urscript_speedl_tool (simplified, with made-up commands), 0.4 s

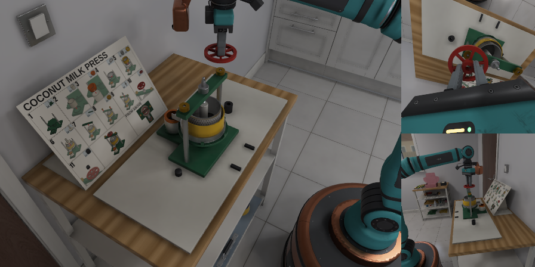R 56 464 780, 0 100 0, 0 0 -100, 25. Camera 792, 0 72 69, 100 0 0

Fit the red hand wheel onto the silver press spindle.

speedl(in_tool([-0.092, 0.131, 0.021, -0.02, 0.02, -0.30]), a=5)
rq_move(255)
